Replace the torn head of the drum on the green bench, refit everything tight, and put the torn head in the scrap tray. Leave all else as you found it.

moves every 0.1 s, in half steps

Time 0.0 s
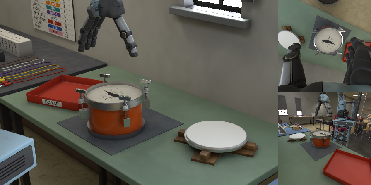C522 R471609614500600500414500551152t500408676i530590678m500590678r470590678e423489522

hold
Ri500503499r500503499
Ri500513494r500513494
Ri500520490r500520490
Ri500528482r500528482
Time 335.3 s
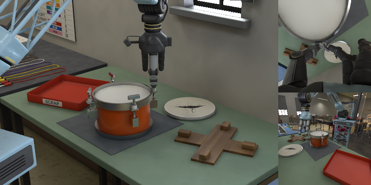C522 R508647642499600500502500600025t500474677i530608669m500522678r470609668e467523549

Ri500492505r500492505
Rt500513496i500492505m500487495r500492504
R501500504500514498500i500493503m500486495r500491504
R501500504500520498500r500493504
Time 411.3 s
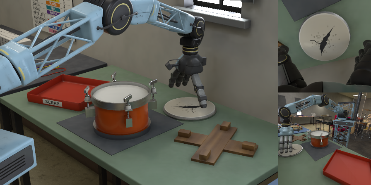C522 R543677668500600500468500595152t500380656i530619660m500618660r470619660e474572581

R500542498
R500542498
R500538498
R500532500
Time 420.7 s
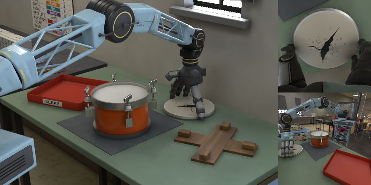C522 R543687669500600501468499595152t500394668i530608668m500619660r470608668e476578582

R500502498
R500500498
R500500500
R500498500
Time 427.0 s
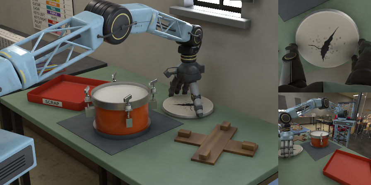C522 R542685671501600498468502595152t500400673i530607668m500618660r470607668e474580585

R500490500
R500492500t500508504
R502494500r501496502
R500496500t500506503i500497502r500497502
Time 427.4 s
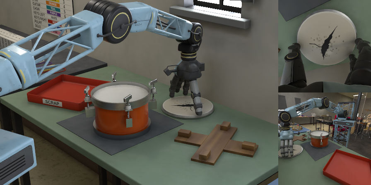C522 R543683671501600498468502595152t500407676i530601672m500618660r470601672e474580585

Rt500506503i500498501r500498501
Rt500506503
Rt500507503
Rt500507503
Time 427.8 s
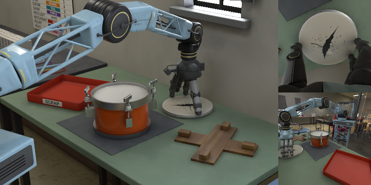C522 R542683670501600498468502595152t500412679i530599673m500618660r470599673e474579585

Rt500507503
Rt500507503
Rt500507503
Rt500507503
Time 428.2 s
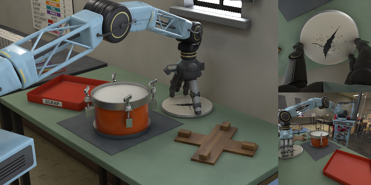C522 R542682670501600498468503595152t500416681i530599673m500618660r470599673e473579585

Rt500508503
Rt500508503
Rt500507502
Rt500503501m500495504r500500501
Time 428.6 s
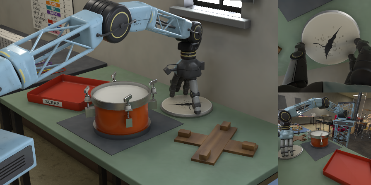C522 R542682670501600497468503595152t500420682i530599673m500618661r470599673e473579585

R500506502505500503500t500473485i500504498m500484510r500503498
R500506502509500504500t500469481i500507496m500488508r500506496
R500504502t500461472i500510493m500496502r500509493
R498500502t500475480i500511491m500506495r500512491
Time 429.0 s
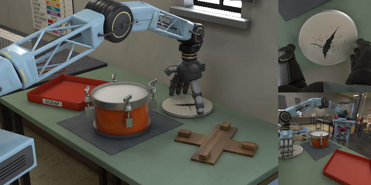C522 R542683671499600501468499595152t500390663i530606668m500608668r470606668e474579584

R495500507t500485488i500513491m500510492r500513491
R497506507i500511493m500510493r500511493
R499508504t500498499
R499510504
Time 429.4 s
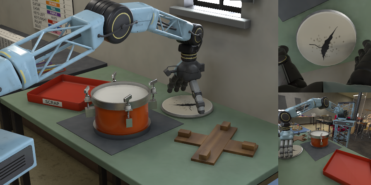C522 R542684672499600501468499595152t500380655i530618661m500617661r470618661e474579584

R499514504
R498516502
R498518500
R498516500
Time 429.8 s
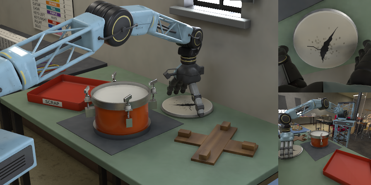C522 R541687672499600501468499595152t500380656i530618660m500618660r470618660e474582585

R500514500
R500514500
R500512500
R500510500
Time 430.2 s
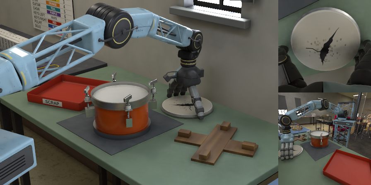C522 R541690672499600501468499595152t500380656i530618660m500618660r470618660e474583585

hold
hold
hold
Rt500503503i500497501m500497501r500498501
Rt500506505i500494503m500494503r500494503
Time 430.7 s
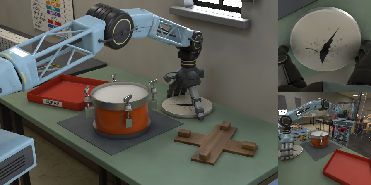C522 R542690672499600501468499595152t500381657i530616662m500616661r470617661e475584585

Rt500506506i500494503m500494503
Rt500506505i500494503m500494503r500494503
Rt500506505i500495504m500495504r500495504
Rt500503502i500495504m500499500r500495504
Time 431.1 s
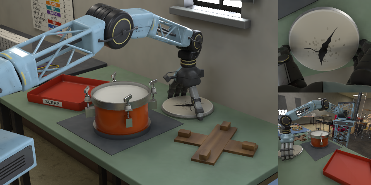C522 R542690672500600501468499595152t500385660i530610665m500612664r470611664e474584585

Rr500495504
Ri500494504m500501499r500493505
R500506498i500494505r500493505
R500506498500500500500r500497501
Rt500503502i500498501m500499501r500497502
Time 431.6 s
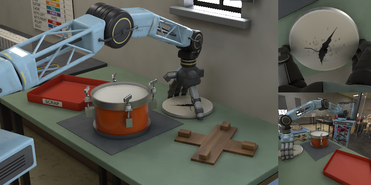C522 R542690673499600502468498595152t500385660i530609667m500612663r470609667e475583585

Rt500509506i500495502m500495503r500494503
Rt500516510i500491504m500492505r500490506
Rt500520511i500489505m500490505r500487506
Rt500515509i500492504m500493504r500490505
Rt500511507i500494503m500495503r500492504
Rt500507504i500496502m500497501r500494503
Rt500504503i500497502m500499501r500495503
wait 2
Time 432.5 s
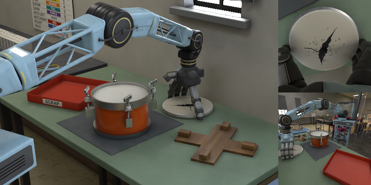C522 R542689672499600502468498595152t500385661i530608667m500611664r470608667e475583585

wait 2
R500506498
R500504498500500500500
R500502500t500506504r500495503
hold
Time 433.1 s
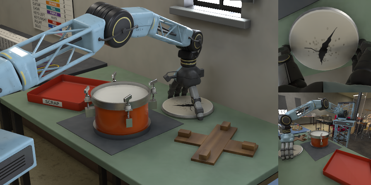C522 R542689672499600502468498595152t500386661i530608667m500611664r470608667e475583585

R498500500
R498498500
R500496500
R500494500
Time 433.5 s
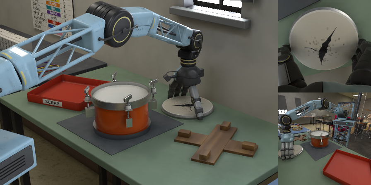C522 R541689672499600502468498595152t500386661i530607667m500611665r470607667e475582585

R500494500
R500496500m500498501
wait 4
Rr500496502
hold
Rt500503502
hold
hold
R500500500
R500498500
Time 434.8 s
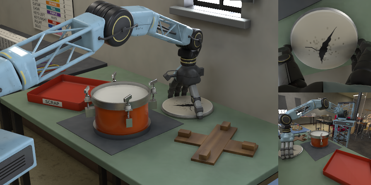C522 R541688672499600502468498595152t500388663i530606668m500609665r470606668e475582584

R500496500
R500496500i500498501
hold
Rt500503502
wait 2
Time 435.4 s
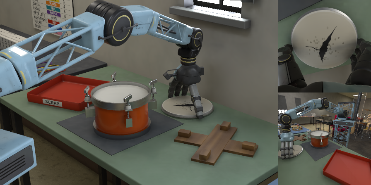C522 R542687672499600502468498595152t500390664i530605669m500609665r470604669e475581584

R500504500m500499501
R500506500
hold
Ri500498501r500497502
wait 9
R500502500
hold
R500500498
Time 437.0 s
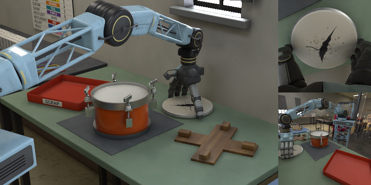C522 R542687672500600502468498595152t500390664i530605669m500608666r470604669e475582584

hold
hold
R500502500
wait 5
Ri500498501r500498501
R500500500
hold
hold
R500498500
R500496500
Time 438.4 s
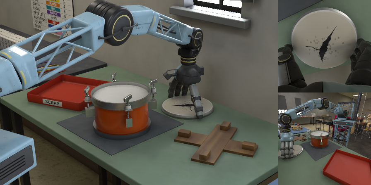C522 R542687672499600502468498595152t500390664i530604669m500608666r470604669e475581584

Rm500499500
R500496500t500503502r500498501
Rt500504502i500498501r500497501
Rm500499501r500497502
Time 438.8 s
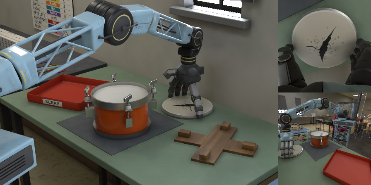C522 R542687672499600502468498595152t500392665i530604669m500607666r470603670e474581584

Rt500503502i500497502
Ri500498501r500498501
Rt500501500i500499500m500500499r500499500
R500502500t500500499i500501499m500501499r500500499
Rt500499499r500501499
R498504500t500498499i500502499m500502499r500501499
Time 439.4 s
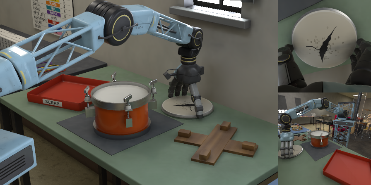C522 R542687672499600502468498595152t500391664i530604669m500607666r470604669e475581584

R498506500t500498499i500502499m500502499r500502499
R500510500t500497497i500504497m500505497r500504497
R500510500t500493494i500511494m500508496r500510494
R500510498t500491492i500512493m500508495r500514491
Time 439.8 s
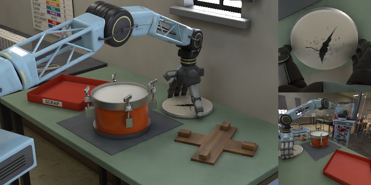C522 R541689672499600502468498595152t500386660i530612665m500614663r470611665e475582585

R500510498t500492493m500506496r500511493
Rt500496497r500505497
R500504500
Ri500501499m500503499
hold
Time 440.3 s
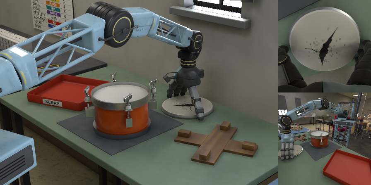C522 R541690672499600502468498595152t500380656i530618661m500616661r470618660e475582585

hold
hold
Rt500508508i500496504r500496504
Ri500495505r500494505
Rt500508508i500494505r500493505
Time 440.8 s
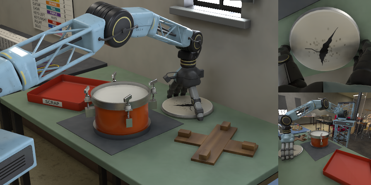C522 R541690672500600501468498595152t500384660i530615664m500619660r470615664e475582585

Rt500509508i500492506r500492506
Rt500509507i500491506r500493505
Rt500510508i500491506r500494505
Rt500511508i500490506r500492505
